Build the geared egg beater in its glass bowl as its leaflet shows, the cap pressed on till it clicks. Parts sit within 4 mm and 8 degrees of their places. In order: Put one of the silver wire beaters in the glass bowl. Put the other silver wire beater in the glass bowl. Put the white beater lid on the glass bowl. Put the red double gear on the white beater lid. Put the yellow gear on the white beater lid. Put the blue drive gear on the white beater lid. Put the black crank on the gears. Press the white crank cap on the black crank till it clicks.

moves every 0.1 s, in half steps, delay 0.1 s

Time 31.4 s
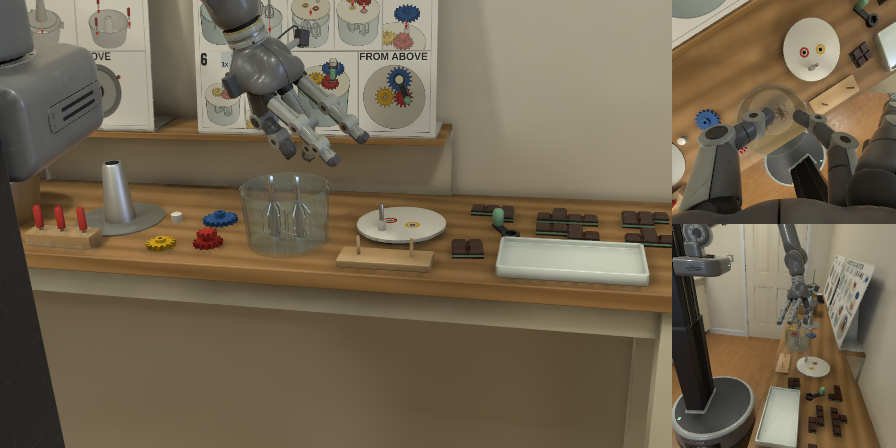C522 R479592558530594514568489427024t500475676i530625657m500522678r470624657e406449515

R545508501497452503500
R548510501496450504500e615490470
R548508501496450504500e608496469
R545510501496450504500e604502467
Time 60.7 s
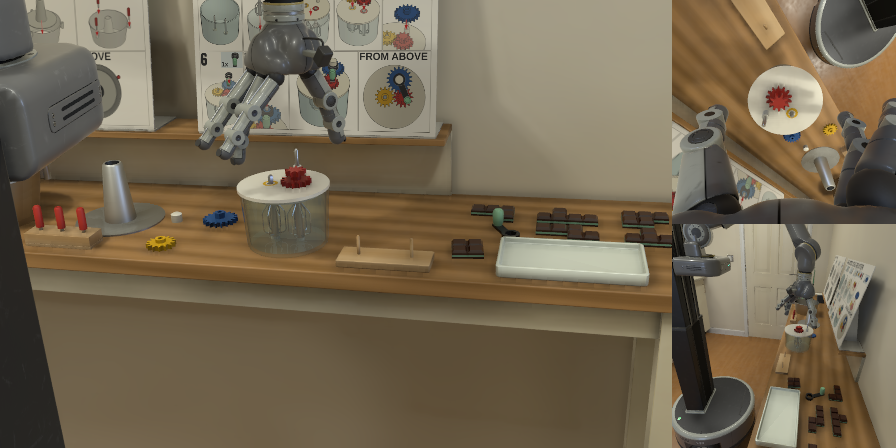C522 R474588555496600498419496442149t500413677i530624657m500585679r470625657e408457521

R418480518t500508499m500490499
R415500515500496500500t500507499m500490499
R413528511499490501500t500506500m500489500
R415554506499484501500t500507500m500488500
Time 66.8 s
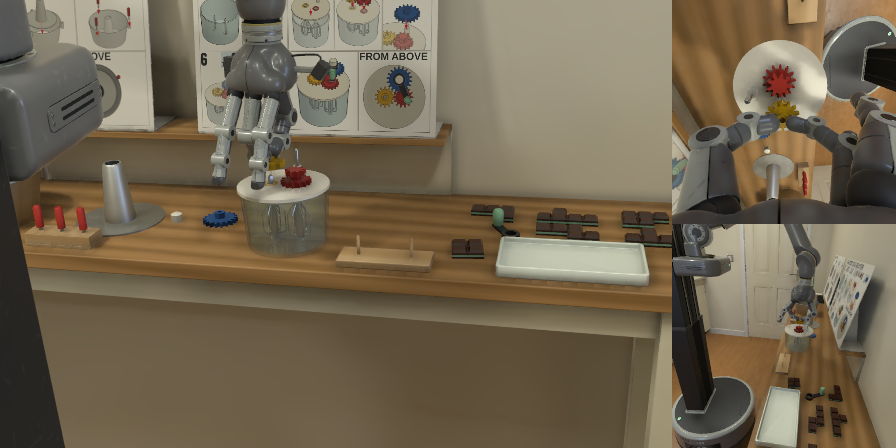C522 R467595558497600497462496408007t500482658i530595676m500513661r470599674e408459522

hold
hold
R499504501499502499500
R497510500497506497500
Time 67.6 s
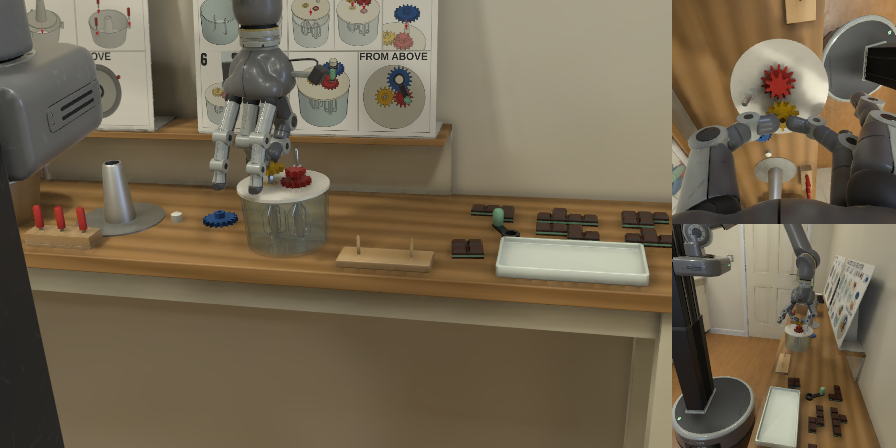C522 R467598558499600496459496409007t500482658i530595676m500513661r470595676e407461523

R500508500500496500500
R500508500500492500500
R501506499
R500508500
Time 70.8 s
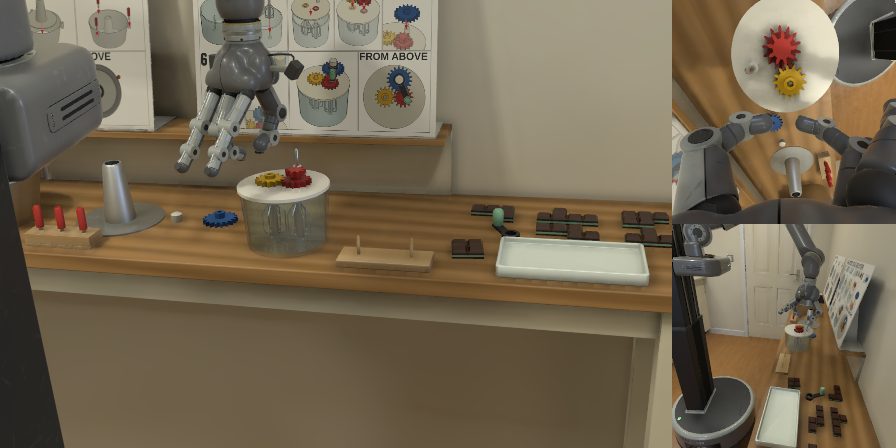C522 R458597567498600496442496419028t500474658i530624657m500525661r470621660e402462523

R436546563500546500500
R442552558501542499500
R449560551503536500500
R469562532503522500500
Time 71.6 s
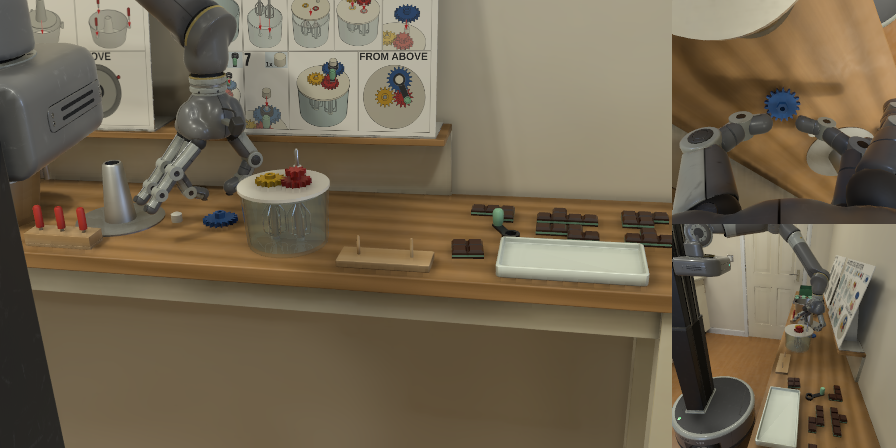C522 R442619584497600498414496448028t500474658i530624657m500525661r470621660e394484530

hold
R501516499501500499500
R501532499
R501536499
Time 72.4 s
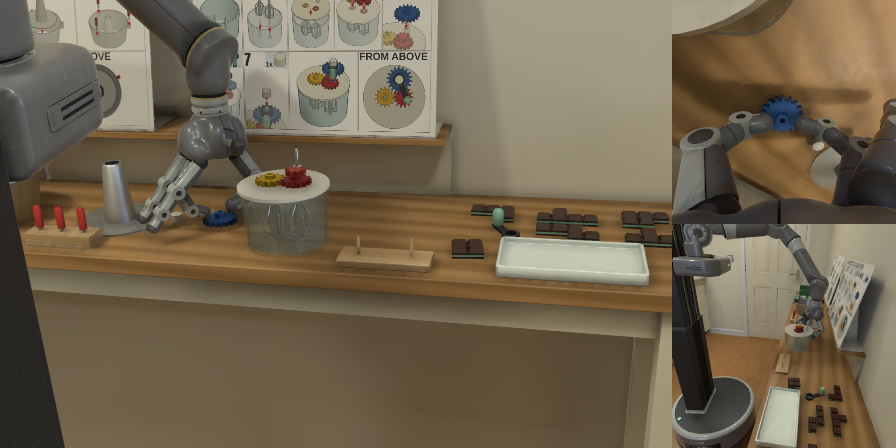C522 R442627583497600498414497449028t500474658i530624657m500525661r470621660e395490531

hold
R500500500
hold
Rt500506500m500495500r500503497
Rm500494500
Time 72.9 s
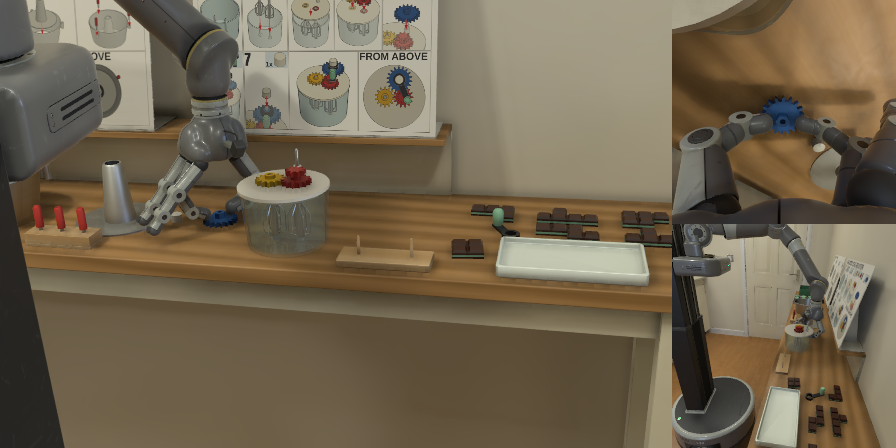C522 R442628583497600499414497449028t500474658i530624657m500525661r470621660e395491531

Rt500506500
Rm500494500
Rt500503500m500494500
Rm500494500
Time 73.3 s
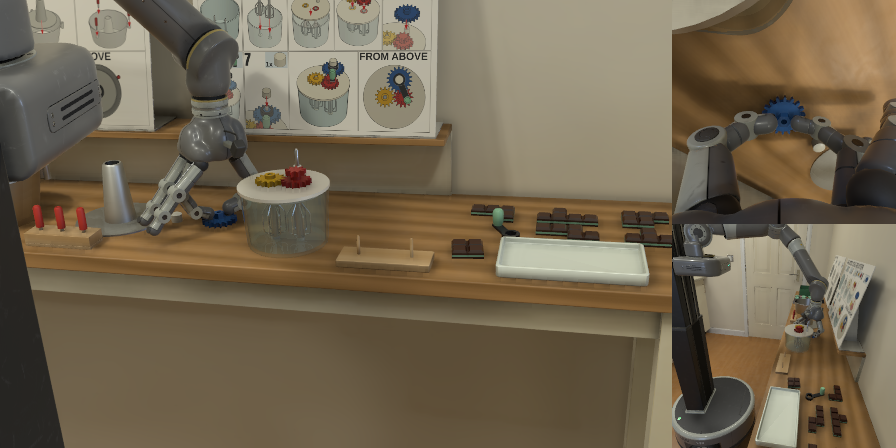C522 R442628583497600499414497449015t500480658i530624657m500518661r470620661e395491531

Rt500500499i500499501m500497498
Rt500503497i500496504m500492495r500501499
Rt500506495i500493506m500488492r500497503
Rt500505497i500492506m500491495r500494505
Rt500506498i500492506m500492497r500495504
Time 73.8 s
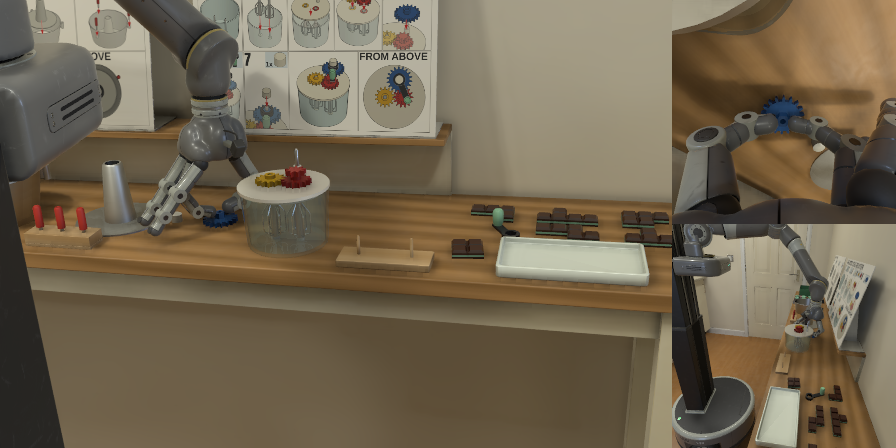C522 R442627583497600499414497449011t500480657i530620661m500515659r470618663e395490531

Ri500492506m500491496r500495503
Rt500507497i500492505m500490496r500497502
Ri500492505m500489495r500497502
Rt500507496i500492505m500488494r500493504
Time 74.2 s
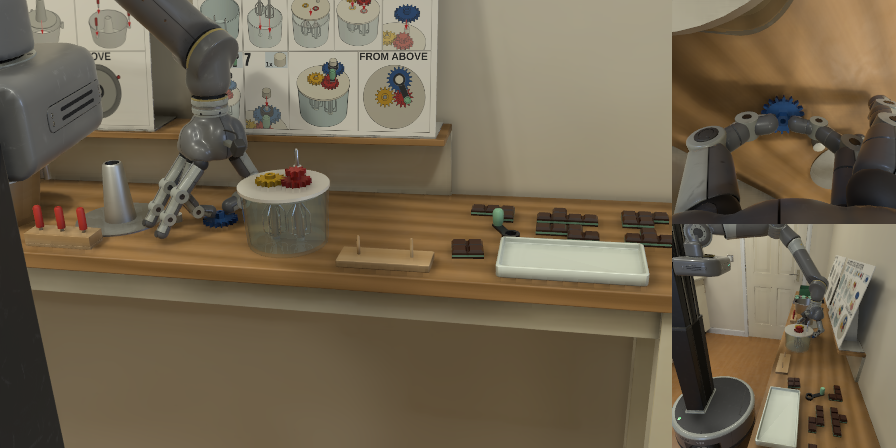C522 R442627583497600499414497449011t500481657i530611667m500515660r470612667e395490531

Rt500508496i500492505m500487494
Ri500492505r500494504
Ri500492504r500493504
hold
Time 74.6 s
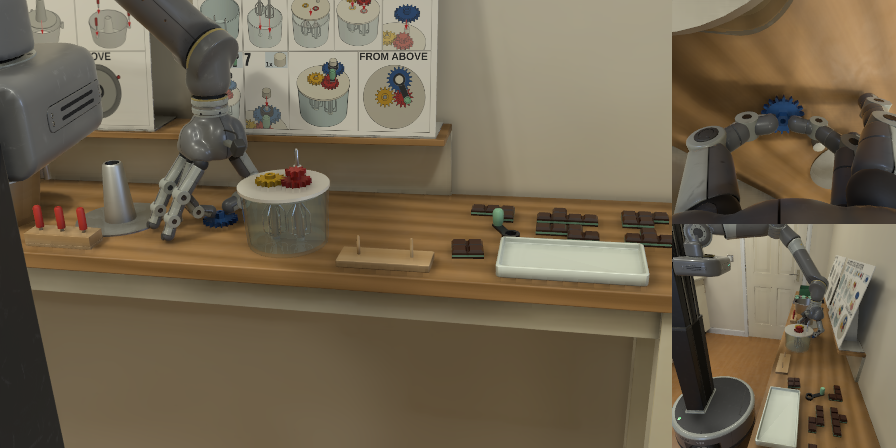C522 R442627583497600499414497449011t500481657i530602673m500515660r470605671e395490531

Rr500497502
Ri500497501r500497501
hold
R501498499
R503472494r500497501
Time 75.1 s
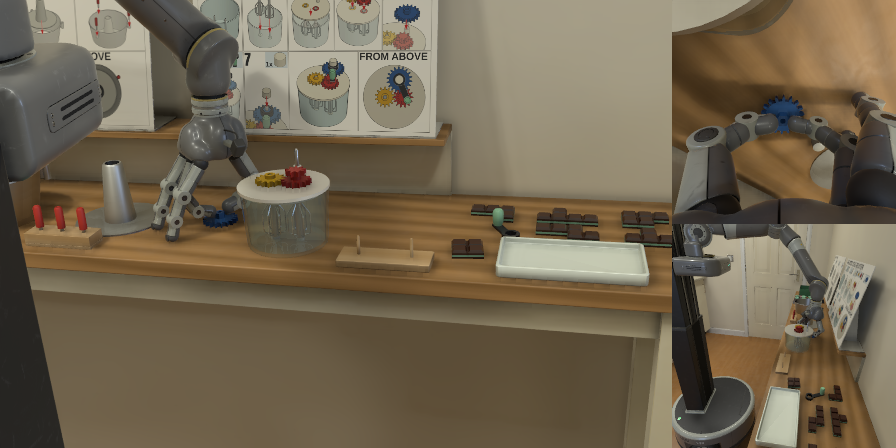C522 R442627583497600499414497449011t500481658i530595676m500515660r470598675e395490531

R504442490
R507422485
R513418479500496500500
R520424481500484500500
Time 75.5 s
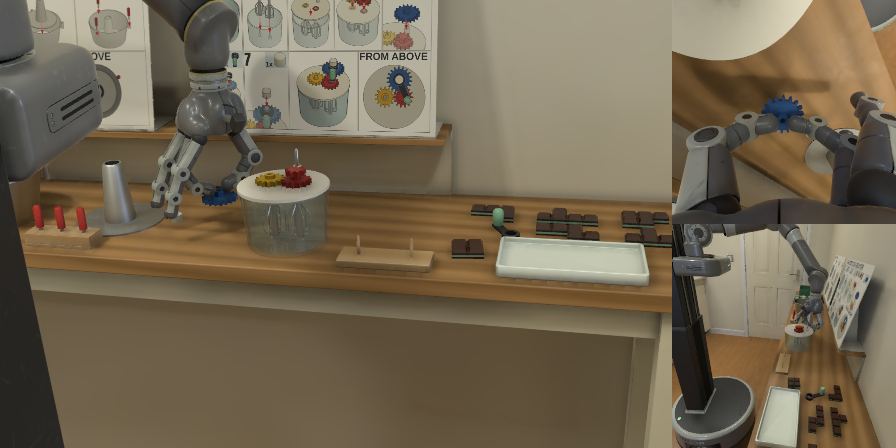C522 R443614581497600499415497448011t500481658i530595676m500515660r470596676e394481529

R524434482497472500500
R526450484497466500500
R526464489499464501500
R524474491499464501500
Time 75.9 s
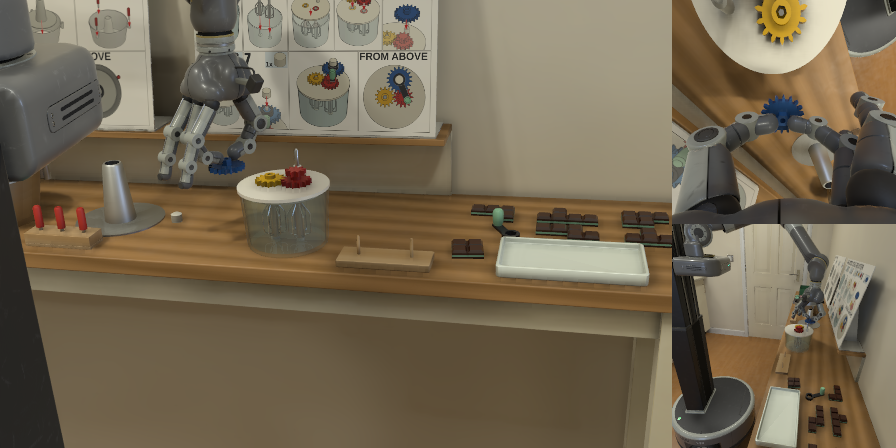C522 R448601577498600498428497431011t500481658i530595676m500515660r470596676e395470525

R524478494500464500500
R526482492499462499500
R524482494499462499500
R527482494500456500500
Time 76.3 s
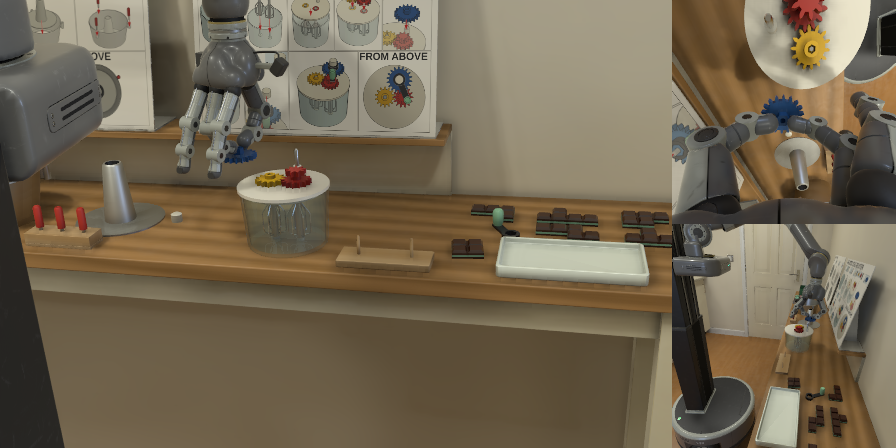C522 R454596575498600497451497413011t500481658i530595676m500515660r470596676e398466524

R533480491500448500500
R537480490500444500500
R536478491500444500500
R534478490500446500500
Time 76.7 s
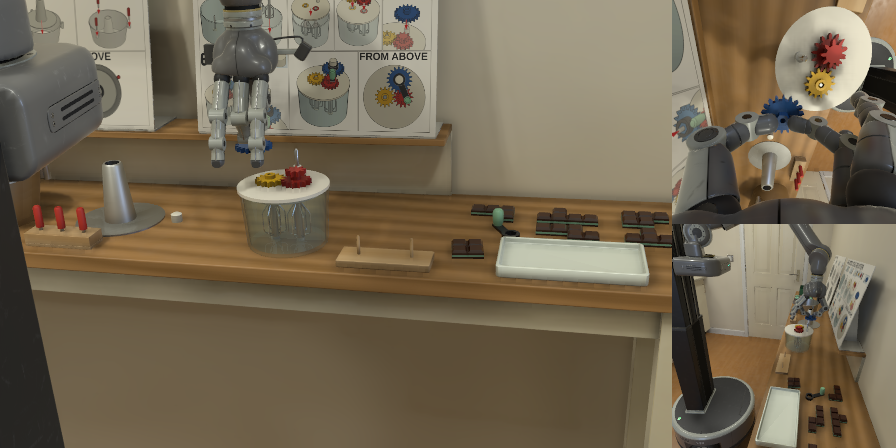C522 R461592573500600497490497401011t500481658i530595676m500515660r470596676e403462523

R534480490500446500500
R536480491500444500500
R534478490500444500500
R534480490500446500500
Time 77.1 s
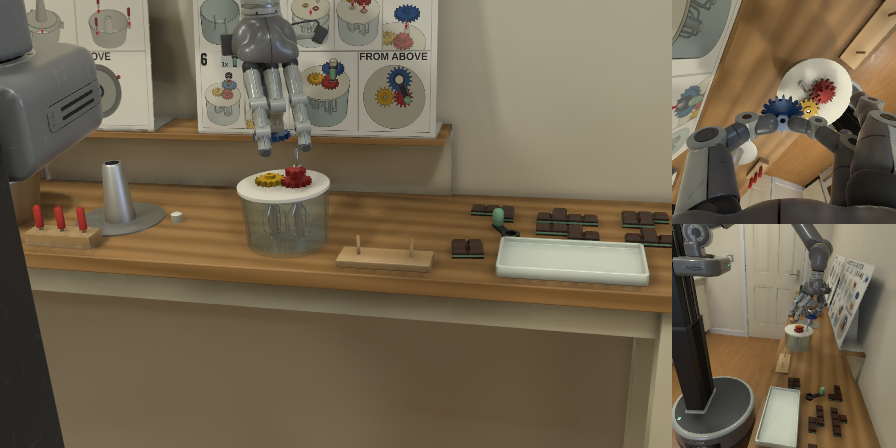C522 R469587571501600497533497406011t500481658i530595676m500515660r470596676e409458521

R534484487500448500500
R533502480500462500500
R530520474500478500500
R517518481500490500500
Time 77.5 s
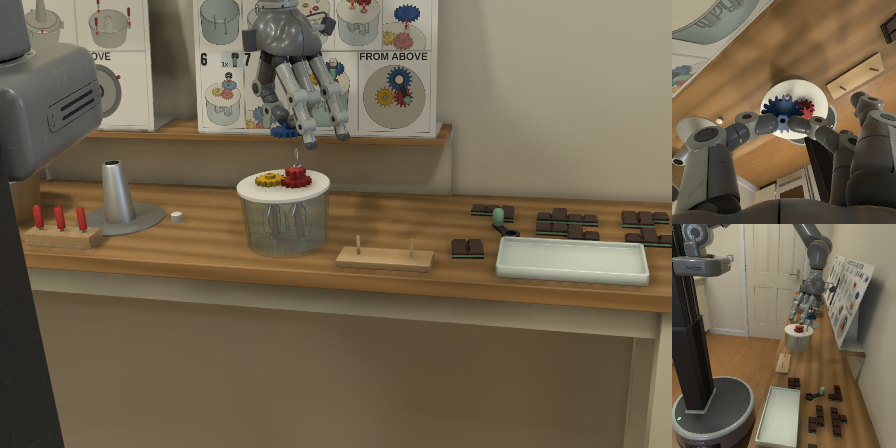C522 R477587566502600498564497423011t500481658i530595676m500515660r470596676e416456520

hold
hold
hold
R501506501
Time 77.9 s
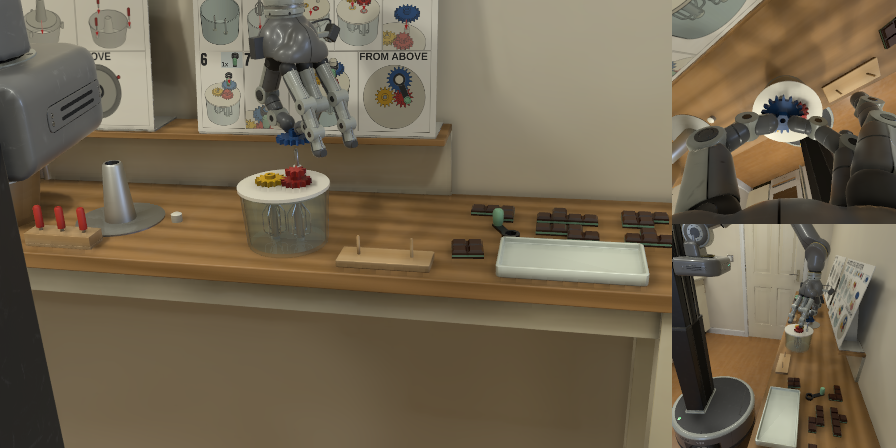C522 R478587565502600498564497423011t500481658i530595676m500515660r470596676e417456520

R501514501
R500516500
R499512499
R500512500
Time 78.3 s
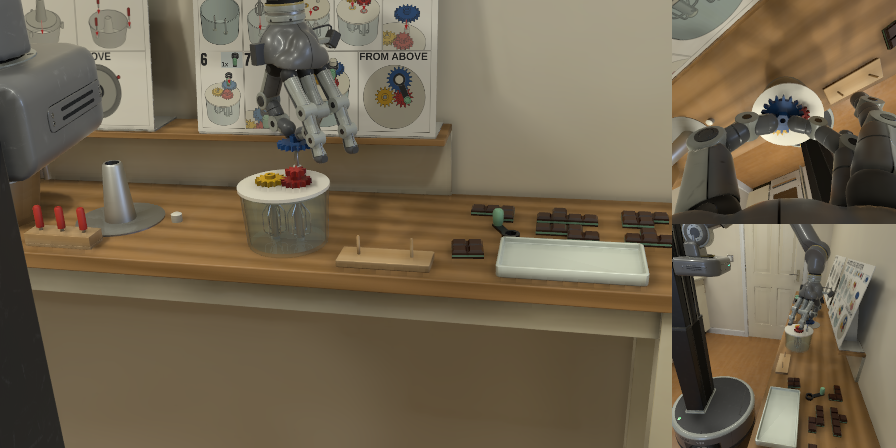C522 R478590566502600497564497423011t500481658i530595676m500515660r470596676e417457521

R500512500
R500514500
R500516500
R500516500
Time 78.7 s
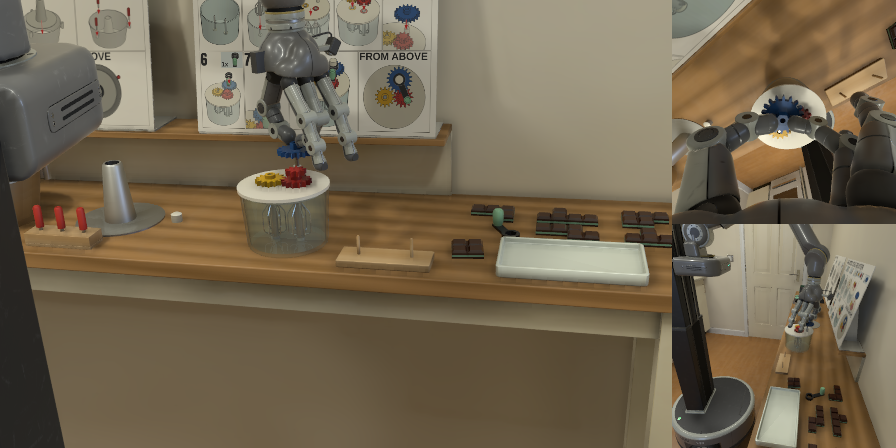C522 R478593566502600497564497423011t500481658i530595676m500515660r470596676e418459521

R500514500
R500510500
R500508500
R500510500
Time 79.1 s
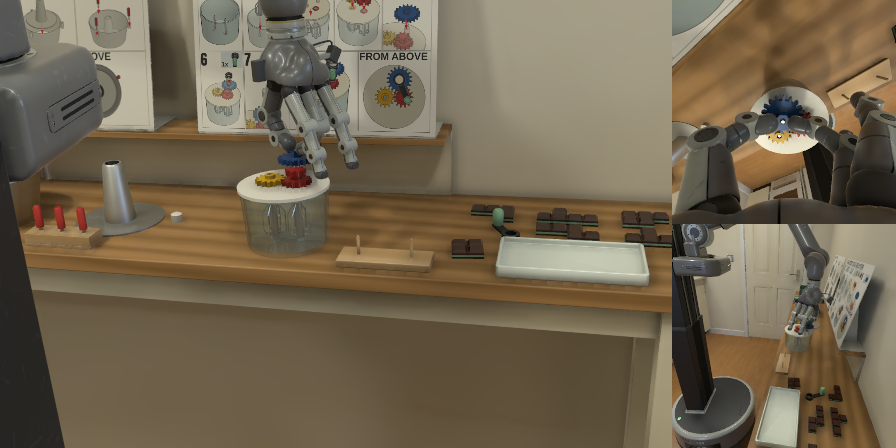C522 R478596566502600497564497423011t500481658i530595676m500515660r470596676e418461523

R500510500
hold
hold
hold
Rt500504498m500494497
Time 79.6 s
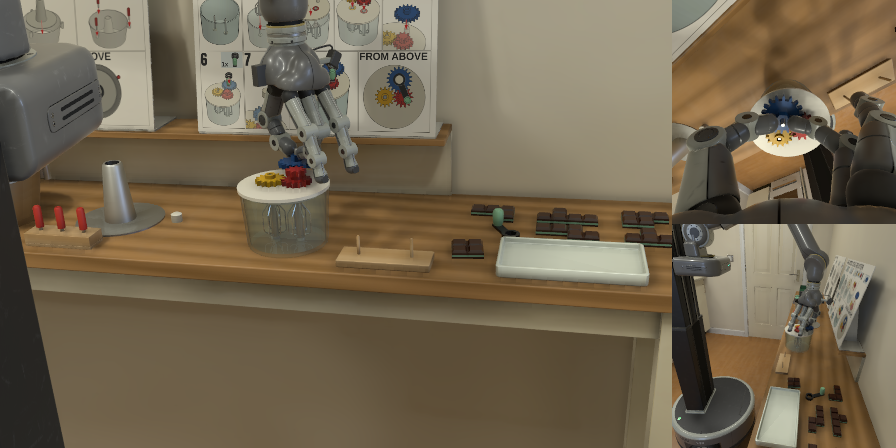C522 R478598566502600498564497423011t500481658i530595676m500515660r470596676e419462523

Rt500501500m500499500
Rt500498500m500501500
Rt500497500m500503500
Rt500495500m500505500
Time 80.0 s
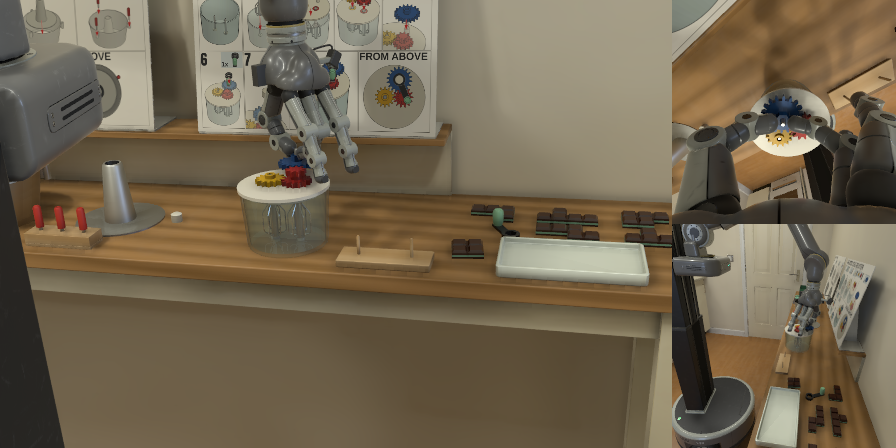C522 R478598566502600498564497423013t500479658i530595676m500515660r470596676e418462523

Rt500493500i500509496m500509500r500508496
Rt500495500i500519490r500517491
Ri500520488r500517490
Rt500499500i500516489r500516489
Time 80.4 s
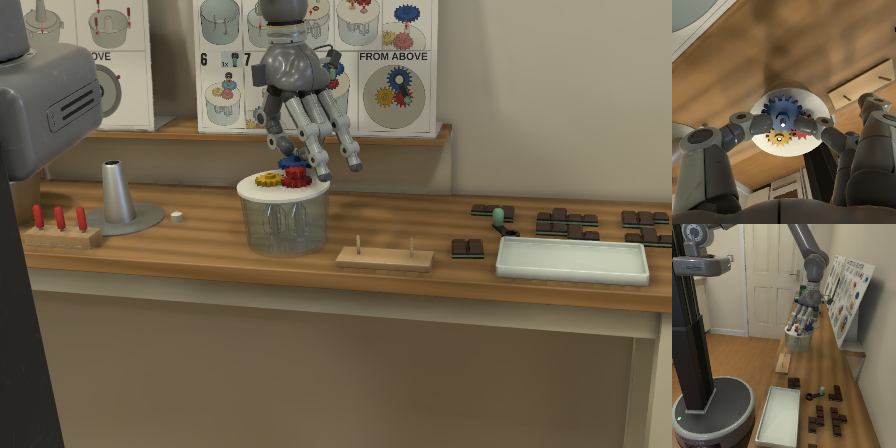C522 R478598566502600498564497423026t500474658i530607670m500523660r470607670e418462523

Ri500513490r500513490
Ri500509493r500511492
Ri500506495
hold
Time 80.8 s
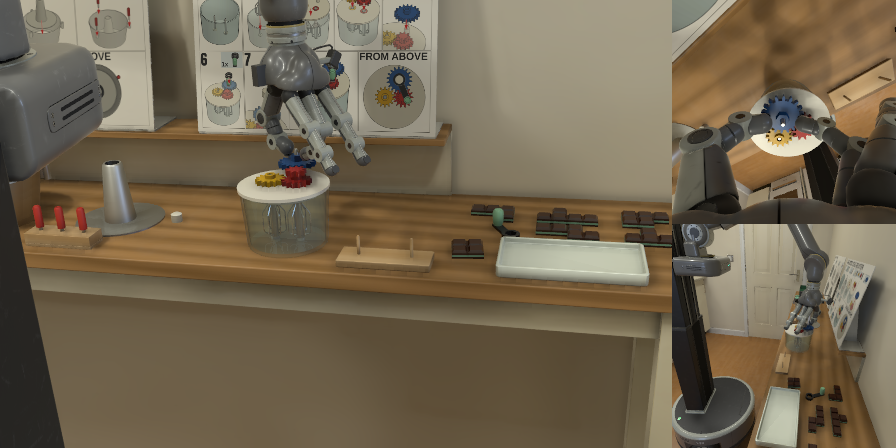C522 R478598566502600498564497423028t500473658i530623659m500524660r470623658e418462523

Rr500501499
hold
R500490500
R500470500
R501456499
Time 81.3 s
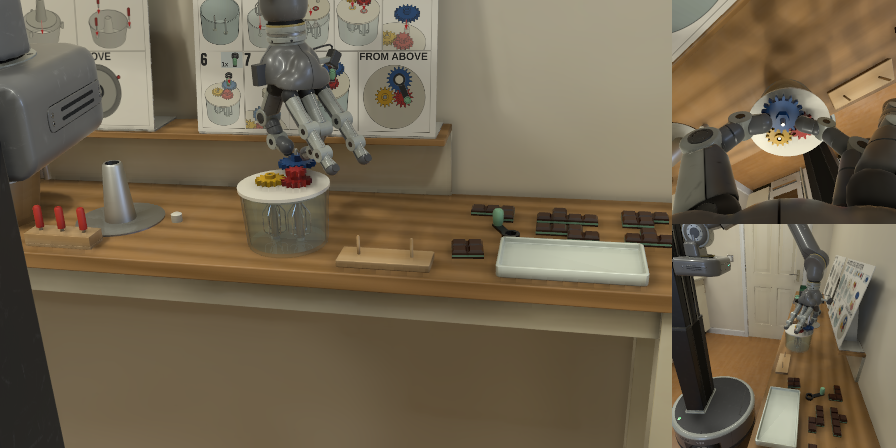C522 R478597566502600498564497423028t500473658i530624657m500524660r470623659e418462523

R507454499
R509468497
R506486500
hold
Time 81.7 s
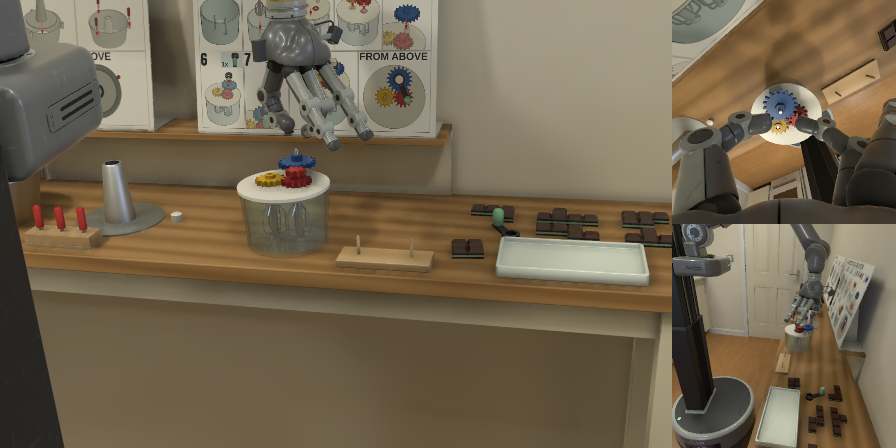C522 R479588565502600498564497423028t500473658i530624657m500524660r470623659e417456520

hold
hold
Rt500498503m500502502
Rt500485513m500516513
Rt500462521m500540520
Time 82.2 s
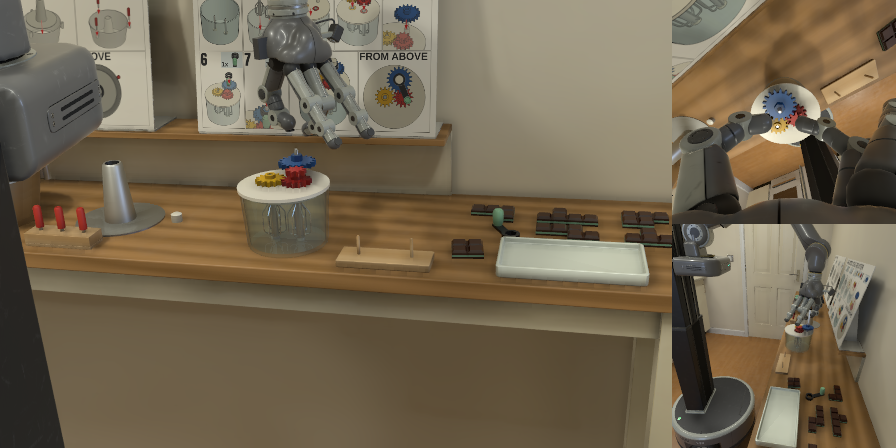C522 R479588566502600498564497423028t500473658i530624657m500525661r470623659e418456520

Rt500446517m500551516
Rt500452507m500544505
Rt500471499m500529498
Rt500484496m500515497
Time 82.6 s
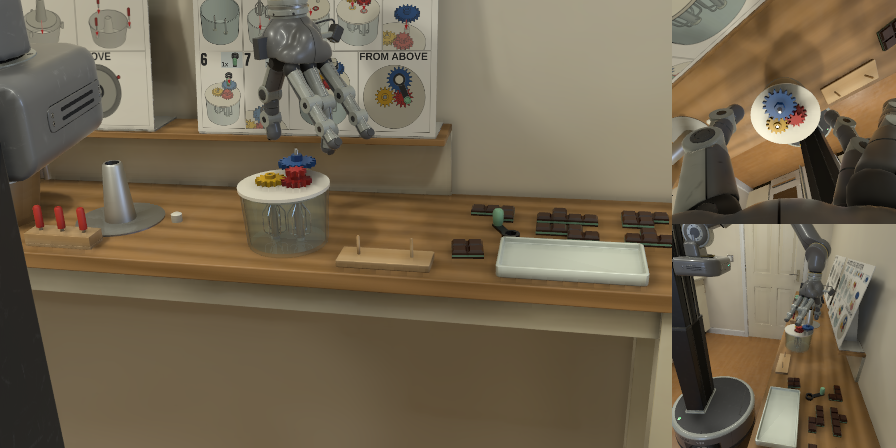C522 R479588566502600498564497423128t500424680i530624657m500575681r470623659e418456520

Rt500492497
hold
R506502497501506501500t500506499m500492500
R520506492500522503500t500510499m500488500
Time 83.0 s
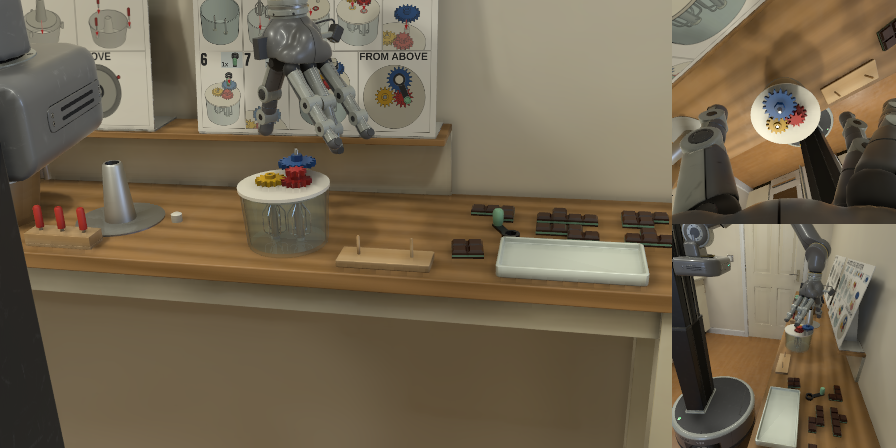C522 R479588566502600498564497423152t500409676i530624657m500590678r470623659e418456520

R534510487498536504500t500511500m500489500
R544514486498546504500t500509499m500490499
R548514484500552503500t500508500m500489500
R550516480498554504500t500507500m500489500
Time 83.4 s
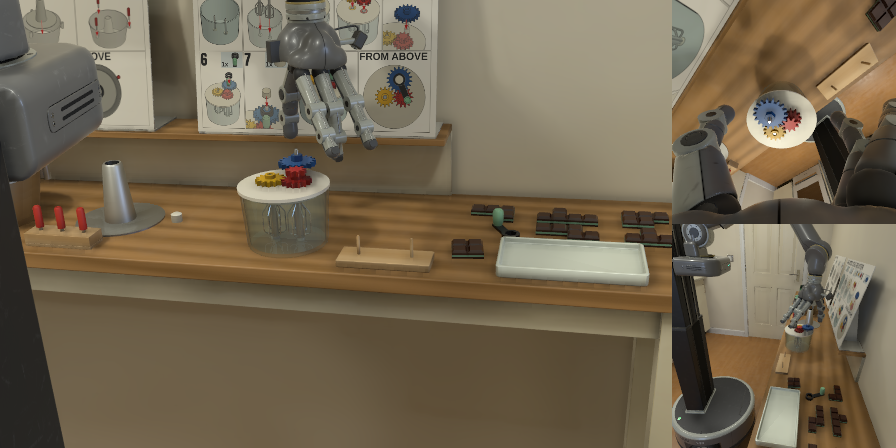C522 R486590563499600497543498410132t500421676i530624657m500576678r470623659e423460521

R550514480498554504500t500506500m500488500
R550516480498552504500t500507500m500489500
R550516483500552503500t500507500m500489500
R549516481500554503500t500508499m500488500
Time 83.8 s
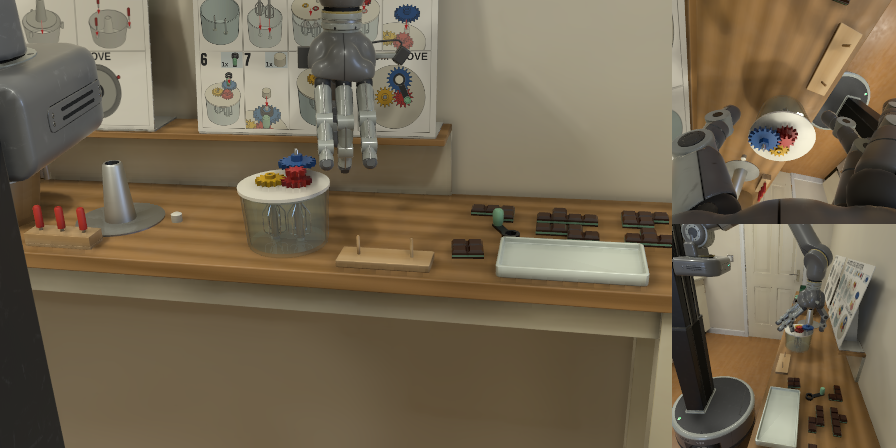C522 R497593559494600497502497400110t500428677i530624657m500561678r470623659e431465523

R549514481501554504500t500509499m500488500
R550514480501552504500t500509500m500488500
R550516480501552504500t500509500m500488500
R549516481503552503500t500510500m500488500
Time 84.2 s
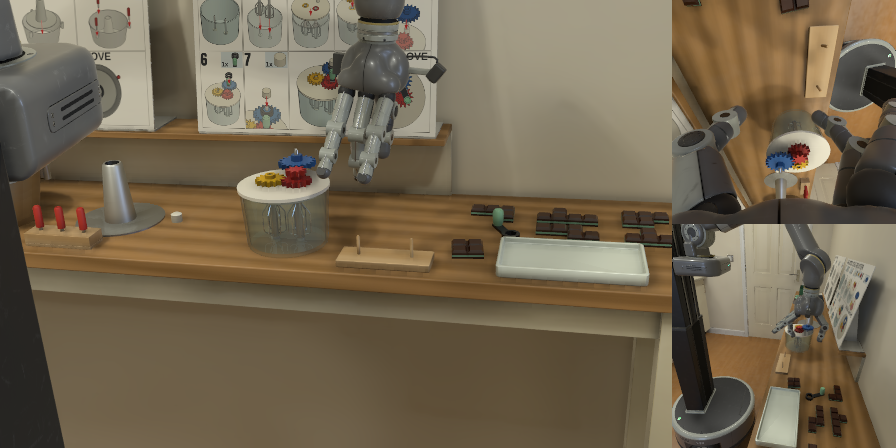C522 R508597555491600500461497408087t500438676i530624657m500548678r470623659e441470522

R549514481503554503500t500510500m500488500
R549514479503554503500t500509500m500488500
R549516479503552503500t500511500m500489500
R549516481503552503500t500512500m500495500
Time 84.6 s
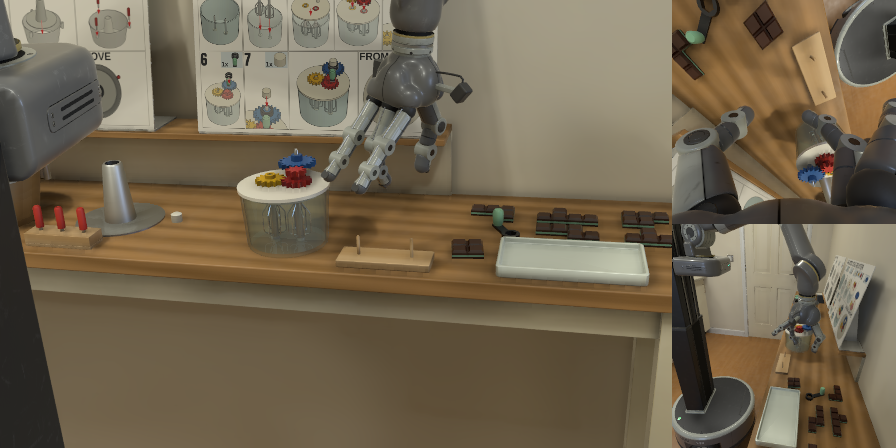C522 R519600550489599506427496432062t500448676i530624657m500533678r470623659e450475520

R549516481503552503500t500512500m500496500
R547514480504552502500t500512500
R550514483504554502500t500512500m500498500
R554518487503554503500t500505500m500498500
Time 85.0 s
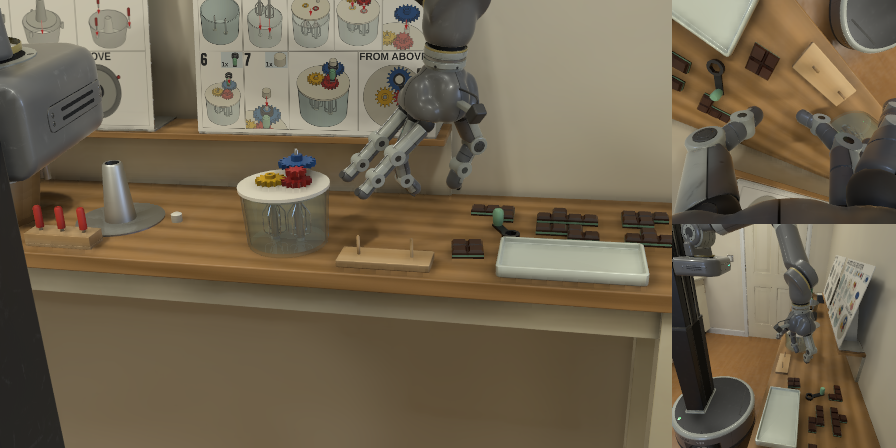C522 R530604546491599512406495467043t500461676i530624657m500527678r470623659e458479517

R561520503504550502500t500503499i500498501m500493498r500501499
R569522523503544500500t500504500i500501500m500499500r500502498
R568520540503532500500t500504499i500501500m500497499
R559518554501514499500t500509498i500497503m500491497r500499501
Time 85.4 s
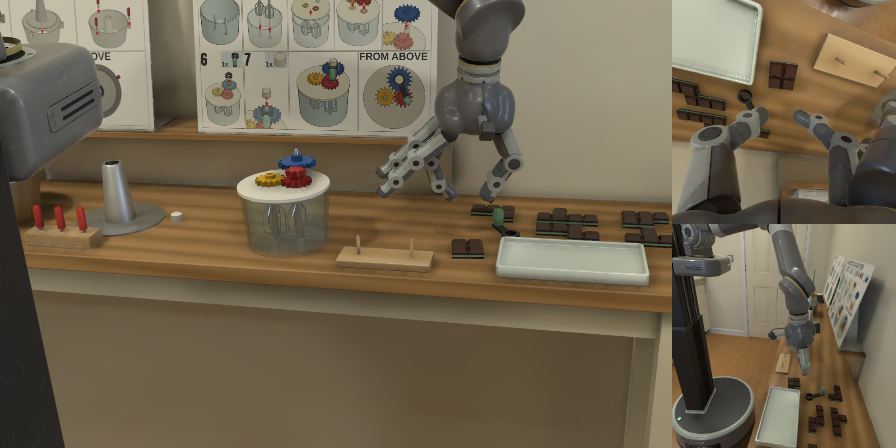C522 R544608547495598517400493506032t500467676i530623658m500522677r470622659e466487514

R551514559501504499500t500501500i500500501m500501500r500502498
R542512556t500502500i500501499m500505501r500503497
R529508539t500500501i500504497
R511504517r500504496
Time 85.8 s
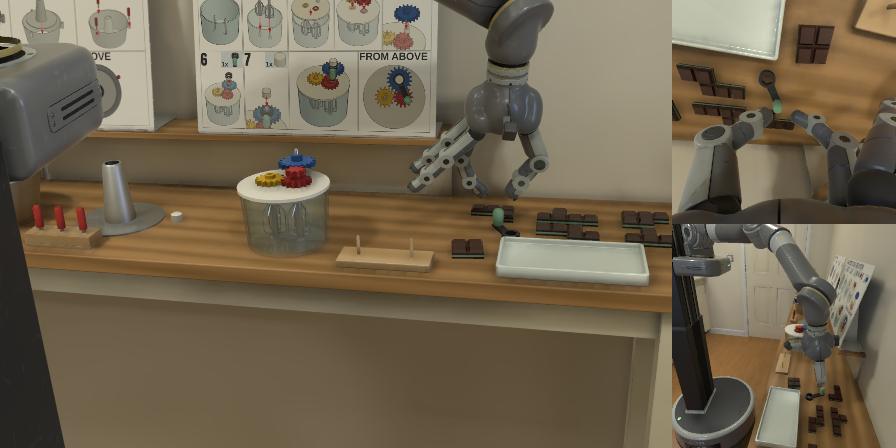C522 R555612559495598518401493513026t500472675i530623659m500522677r470622660e476504508

hold
hold
hold
R501518504
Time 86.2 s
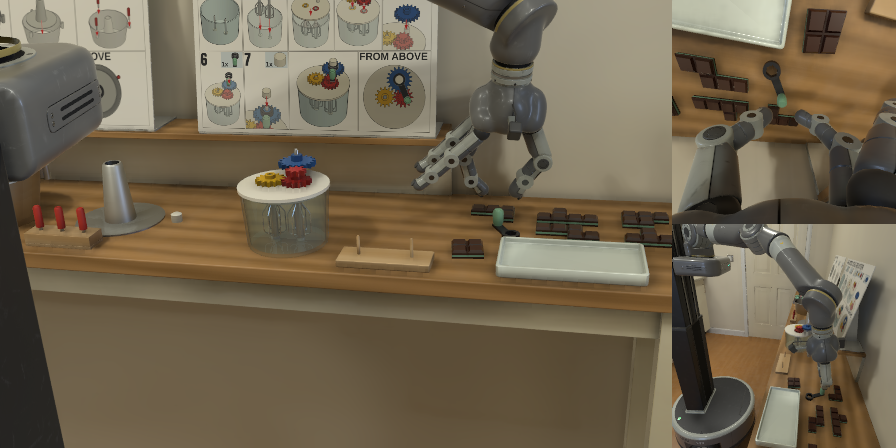C522 R557612561496598518401493513030t500472676i530624658m500525678r470622659e478507507

R501538507
R500544506
R500538506500500500500
R498528504
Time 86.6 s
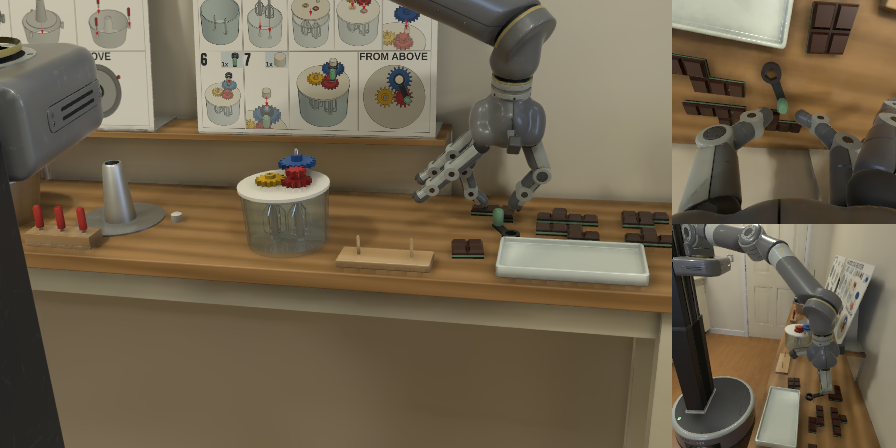C522 R557620562496598518401493513030t500472676i530624658m500525678r470622659e480516504

R499520501
R500510500
hold
hold
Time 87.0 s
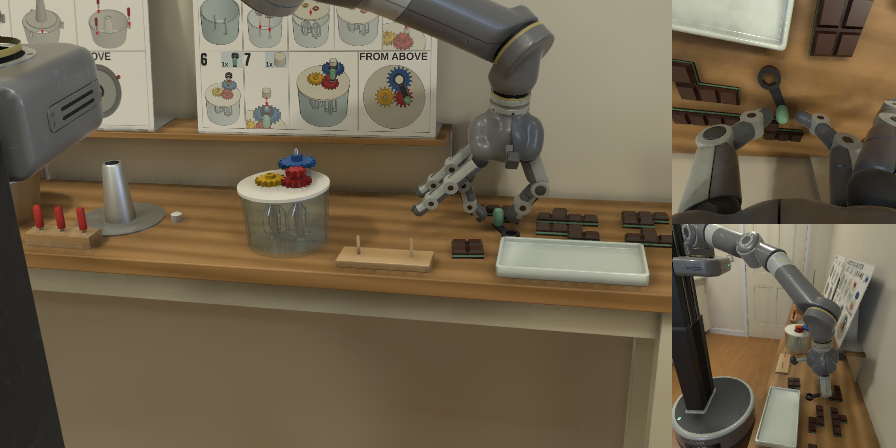C522 R557623563496598518401493512030t500472676i530624658m500525678r470622659e481519503

hold
Rt500504500m500497500r500503497
Rt500505500m500496500
hold
Rt500505500m500496500
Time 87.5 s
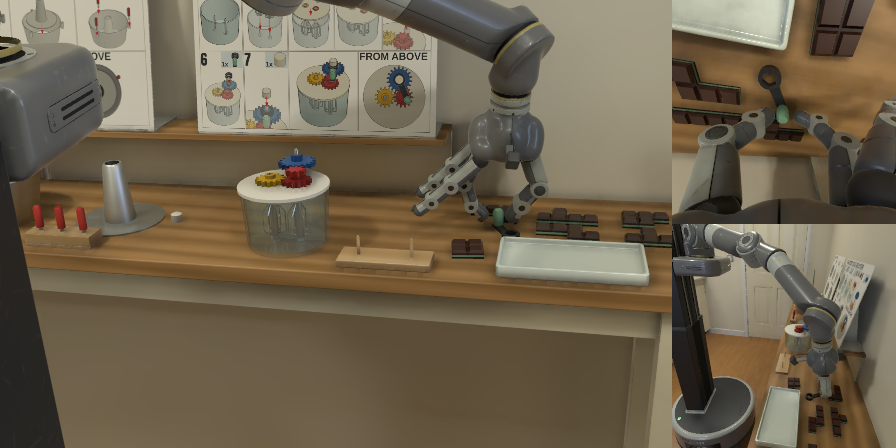C522 R557623563496598518401493512023t500476676i530624658m500522678r470621660e480519503

Rt500505500m500496500
Rt500505500m500496500
Rt500505500m500496500
Rt500505500m500496500
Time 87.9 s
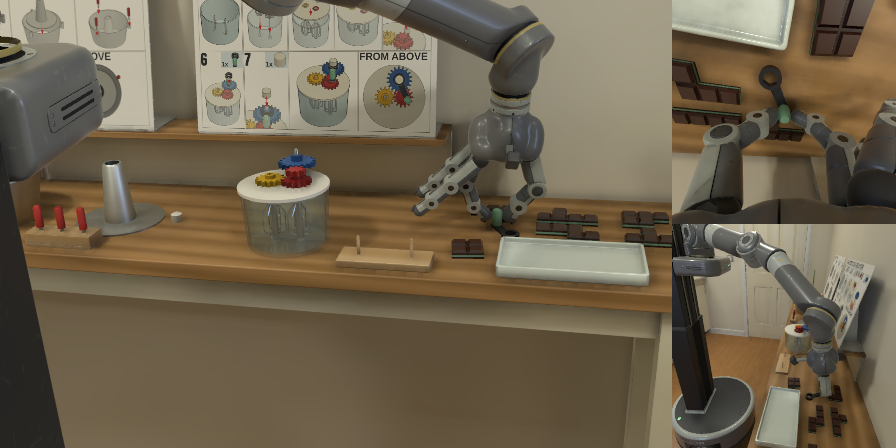C522 R557623563496598518401493512015t500481676i530624658m500519678r470621660e480519503

R500500500t500505498m500492497r500503497
Rt500515493i500497502m500476489r500499500
Rt500524487i500493505m500462478r500496503
Rt500526486i500491507m500460476r500494505
Rt500526487i500493505m500459477r500495504
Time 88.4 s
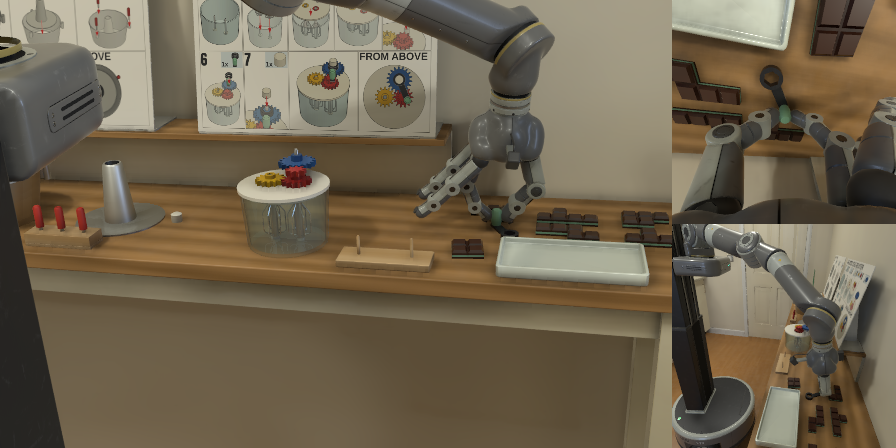C522 R557623563496598518401493512010t500484675i530618663m500517677r470616664e481519503

Ri500497502r500496503
Ri500499500r500496502
Ri500501499r500497502
hold
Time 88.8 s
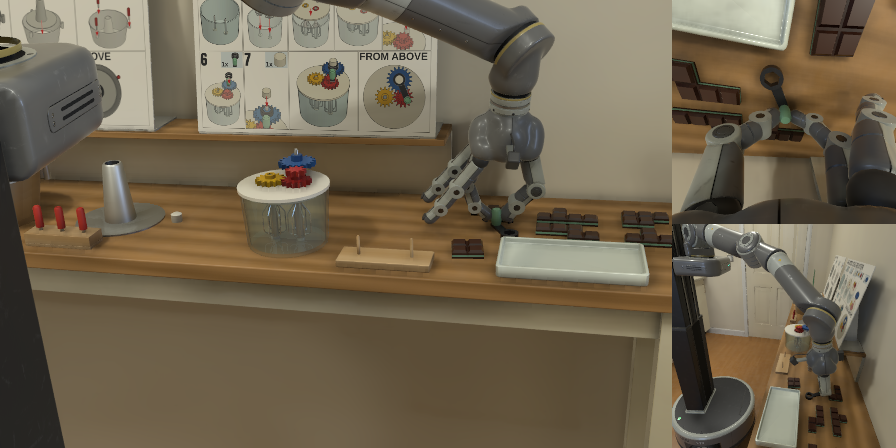C522 R557623563496598518401493512009t500484675i530606672m500517677r470610669e481519503

R499496499r500495503
R490474498i500505497r500496502
R477450497500498500500
R463444496500486500500r500497502
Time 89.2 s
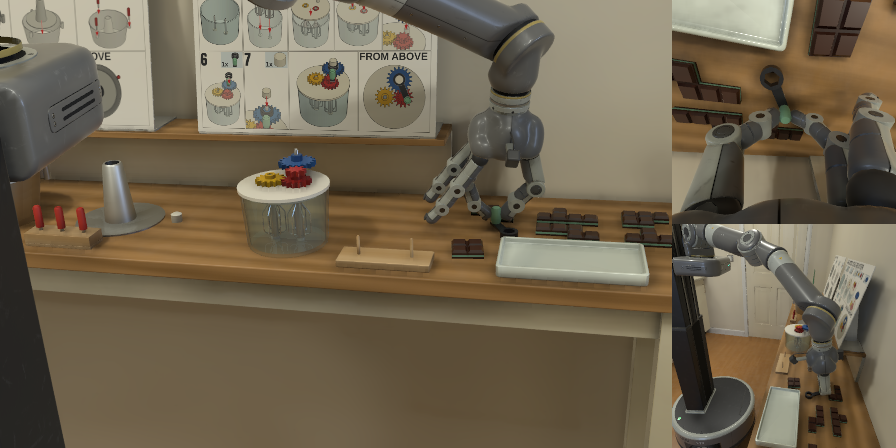C522 R556621562496598518401493513009t500484675i530603673m500517677r470605672e479515505

R456454492500474503500r500495503
R458468493500464503500
R462478495500456503500r500499500
R460482496498450504500r500499500
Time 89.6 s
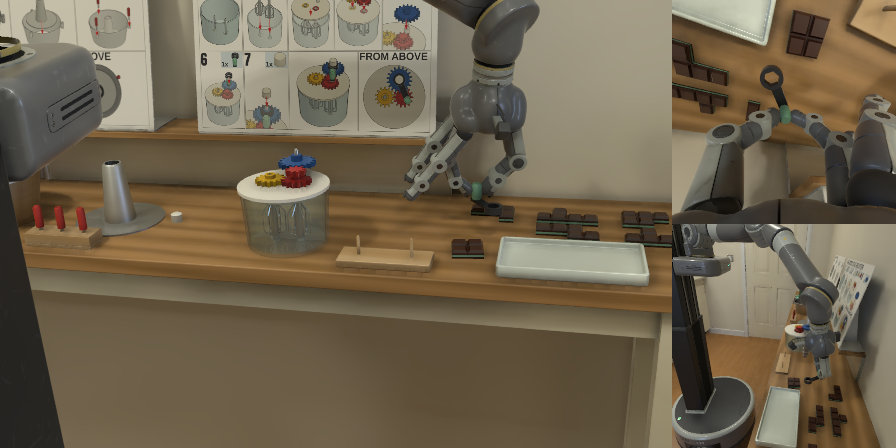C522 R547611561492598518400493495009t500484675i530608670m500517677r470601674e472500512

R459480495498448504500
R459480495501448504500r500497501
R456480495501448504500
R458480496501446504500r500496501e494480503
